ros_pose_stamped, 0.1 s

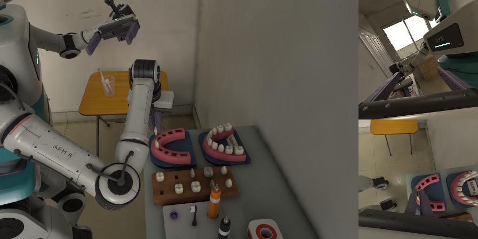R 446 -109 103, 17 28 -95, 86 -52 0, 11. L 355 66 330, -44 -90 -7, -84 44 -31, 128. Base. Camera 223 -821 690, 32 73 -60, 92 -38 2
right_pose: {position: {x: 0.4457, y: -0.1093, z: 0.1027}, orientation: {x: -0.859, y: -0.484, z: -0.144, w: 0.082}}
right_gripper: {position: 0.0110}
left_pose: {position: {x: 0.3546, y: 0.0655, z: 0.3303}, orientation: {x: 0.283, y: -0.674, z: 0.448, w: 0.514}}
left_gripper: {position: 0.1280}
base: {forward: 0.0000, left: 0.0000, turn_left: 0.000}

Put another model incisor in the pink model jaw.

right_pose: {position: {x: 0.4464, y: -0.1106, z: 0.0928}, orientation: {x: -0.859, y: -0.484, z: -0.144, w: 0.082}}
right_gripper: {position: 0.0001}
